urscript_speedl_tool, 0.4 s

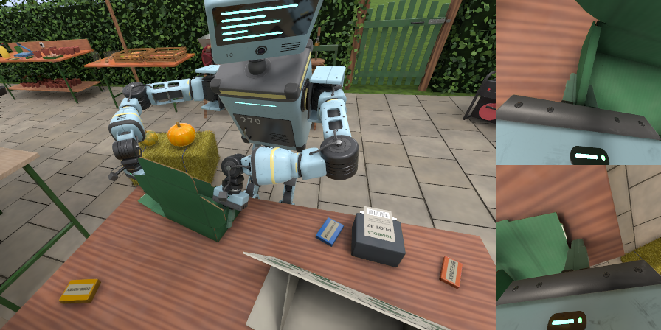R -484 639 693, 0 100 0, -87 0 49, 0. L -126 633 493, -23 90 -38, -87 -2 49, 9. Base. Camera 657, -5 62 79, 100 9 0

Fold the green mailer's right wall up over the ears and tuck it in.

speedl(in_tool([0.001, -0.032, -0.029, 0.03, 0.01, 0.00]), a=5) # right
rq_move(254) # right
speedl(in_tool([0.000, 0.000, 0.000, 0.00, 0.00, 0.00]), a=5) # left
rq_move(251) # left
set_base([0.000, 0.000, 0.000])
